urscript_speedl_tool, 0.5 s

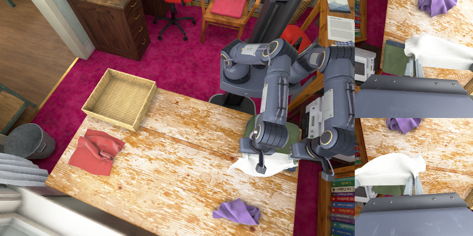R 259 714 162, 3 100 0, -99 3 11, 4. L 435 719 143, -4 100 0, -99 -4 11, 4. Base. Camera 1837, -4 91 41, 100 4 0

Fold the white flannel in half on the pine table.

speedl(in_tool([0.000, 0.002, 0.000, 0.00, 0.00, 0.00]), a=5) # right
rq_move(255) # right
speedl(in_tool([-0.002, 0.004, 0.001, 0.01, 0.00, 0.02]), a=5) # left
rq_move(255) # left
set_base([-0.117, -0.249, -0.218])
